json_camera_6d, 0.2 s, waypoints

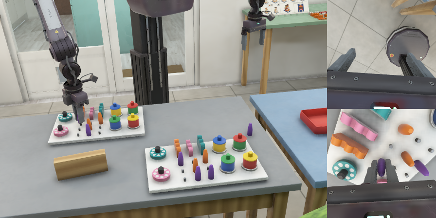R -330 37 1316, 5 88 47, 68 31 -66, 17. L 430 -308 1608, 5 88 47, -82 31 -48, 110. Base. Camera 686, -5 -88 -47
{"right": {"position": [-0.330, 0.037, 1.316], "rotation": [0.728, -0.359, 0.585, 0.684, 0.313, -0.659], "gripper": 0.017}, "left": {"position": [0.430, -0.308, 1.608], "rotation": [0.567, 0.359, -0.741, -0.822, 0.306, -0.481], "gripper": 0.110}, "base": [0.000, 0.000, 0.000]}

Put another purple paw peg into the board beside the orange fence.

{"right": {"position": [-0.330, 0.041, 1.318], "rotation": [0.728, -0.358, 0.585, 0.684, 0.314, -0.659], "gripper": 0.000}, "left": {"position": [0.430, -0.308, 1.608], "rotation": [0.567, 0.358, -0.741, -0.822, 0.305, -0.481], "gripper": 0.110}, "base": [0.000, 0.000, 0.000]}
